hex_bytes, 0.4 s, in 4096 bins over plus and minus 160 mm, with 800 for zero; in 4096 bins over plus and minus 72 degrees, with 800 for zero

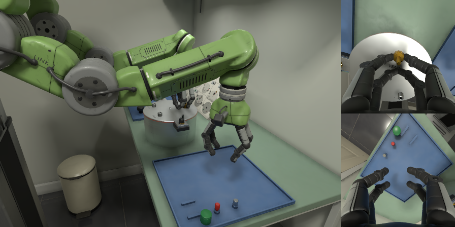R 143 316 467, 0 100 1, -86 -1 51, 39, tips 18 -28 147, 18 27 147, -18 28 146, -18 -28 146. L 45 329 824, 0 100 0, 57 0 -82, 16, tips 19 17 145, 18 -15 146, -18 -4 145, -18 5 145. Base. Camera 465, 0 41 91, 100 1 0

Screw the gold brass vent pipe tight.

7FF8047FE800800800B018008008008008008008008008008008008008087B47FA8037FBA0AFCD800800800800800800800800800800800800800800800
